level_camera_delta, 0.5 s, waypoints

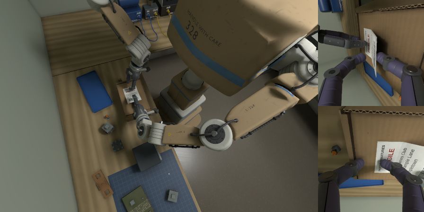R -99 728 409, -29 95 -12, 34 -2 -94, 26, tips 0 -19 146, 0 24 147. L -60 706 303, -30 50 81, 17 87 -47, 16, tips 0 16 146, 0 -16 147. Base. Camera 828, 9 93 36, 100 -10 0

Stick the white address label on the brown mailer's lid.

R500504502502501500482t500500500i500492500 L503500495501500500499t500500500i500500500 B500500500
